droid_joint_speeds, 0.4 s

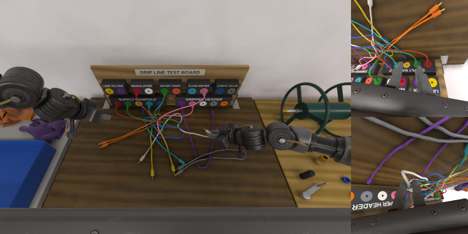R joints 46 52 -82 117 -22 -33 71, 475 -173 94, 48 50 -72, -72 70 0, 14. L joints 84 61 -95 127 -58 -27 123, 494 296 216, 45 -22 -87, 43 90 0, 28. Torso joints 857. Base. Head 0 54. Camera 123 0 723, 58 0 -81, 0 -100 0

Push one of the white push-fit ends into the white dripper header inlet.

[-0.05, -0.19, 0.08, -0.17, 0.13, -0.49, 0.36, 1.00, -0.01, 0.00, 0.00, 0.00, 0.01, 0.00, -0.01, 0.74, 0.002, 0.000, 0.000, 0.000, 0.00, 0.00]
